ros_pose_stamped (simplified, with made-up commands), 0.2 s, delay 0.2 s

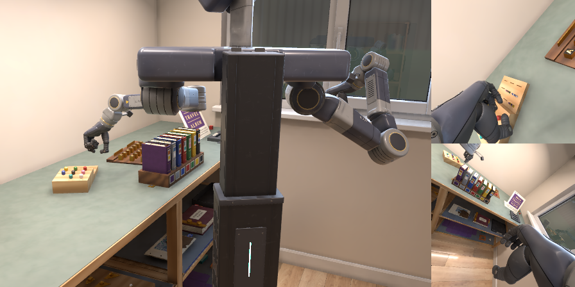R 323 -416 290, 14 0 -99, 78 62 11, 50, tips 15 14 124, 21 79 125, 4 79 125, -13 80 122, -27 82 109. L 520 463 98, -20 5 -98, -51 -86 6, 13, tips 17 -27 106, 17 -67 107, 6 -43 74, -10 -40 66, -22 -39 60. Base. Camera -1059 224 590, 95 -14 -28, -14 -99 2
right_pose: {position: {x: 0.3233, y: -0.4156, z: 0.2896}, orientation: {x: 0.437, y: 0.897, z: 0.030, w: 0.062}}
right_gripper: {position: 0.0498}
right_thumb: {thumb_x: 0.0145, thumb_y: 0.0144, thumb_z: 0.1240}
right_index: {index_x: 0.0209, index_y: 0.0789, index_z: 0.1253}
right_middle: {middle_x: 0.0043, middle_y: 0.0795, middle_z: 0.1250}
right_ring: {ring_x: -0.0127, ring_y: 0.0803, ring_z: 0.1215}
right_little: {little_x: -0.0272, little_y: 0.0820, little_z: 0.1092}
left_pose: {position: {x: 0.5199, y: 0.4634, z: 0.0976}, orientation: {x: 0.958, y: -0.269, z: -0.102, w: 0.002}}
left_gripper: {position: 0.0133}
left_thumb: {thumb_x: 0.0173, thumb_y: -0.0268, thumb_z: 0.1060}
left_index: {index_x: 0.0174, index_y: -0.0671, index_z: 0.1073}
left_middle: {middle_x: 0.0065, middle_y: -0.0432, middle_z: 0.0742}
left_ring: {ring_x: -0.0096, ring_y: -0.0403, ring_z: 0.0659}
left_little: {little_x: -0.0216, little_y: -0.0390, little_z: 0.0599}
base: {forward: 0.0000, left: 0.0000, turn_left: 0.000}

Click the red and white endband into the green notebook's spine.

right_pose: {position: {x: 0.3235, y: -0.4156, z: 0.2900}, orientation: {x: 0.437, y: 0.897, z: 0.030, w: 0.062}}
right_gripper: {position: 0.0499}
right_thumb: {thumb_x: 0.0147, thumb_y: 0.0141, thumb_z: 0.1240}
right_index: {index_x: 0.0208, index_y: 0.0796, index_z: 0.1250}
right_middle: {middle_x: 0.0043, middle_y: 0.0794, middle_z: 0.1248}
right_ring: {ring_x: -0.0128, ring_y: 0.0802, ring_z: 0.1215}
right_little: {little_x: -0.0273, little_y: 0.0824, little_z: 0.1088}
left_pose: {position: {x: 0.5176, y: 0.5364, z: 0.0745}, orientation: {x: 0.986, y: -0.123, z: -0.113, w: -0.003}}
left_gripper: {position: 0.0139}
left_thumb: {thumb_x: 0.0167, thumb_y: -0.0266, thumb_z: 0.1066}
left_index: {index_x: 0.0174, index_y: -0.0668, index_z: 0.1074}
left_middle: {middle_x: 0.0065, middle_y: -0.0433, middle_z: 0.0744}
left_ring: {ring_x: -0.0097, ring_y: -0.0404, ring_z: 0.0654}
left_little: {little_x: -0.0214, little_y: -0.0390, little_z: 0.0600}
base: {forward: 0.0001, left: 0.0001, turn_left: 0.000}
